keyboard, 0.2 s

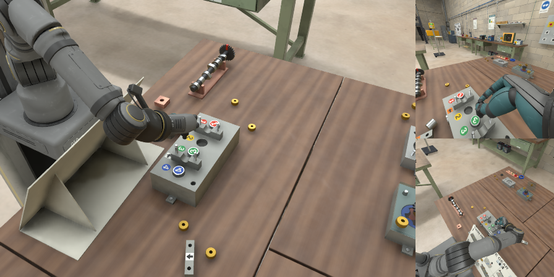R -53 584 638, -4 74 67, 100 0 6, 0, tips 12 31 104, 13 48 105, 6 38 53. Base. Camera 1635, 0 70 71, 100 0 0

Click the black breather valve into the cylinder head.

> d10 f28 s34 e8
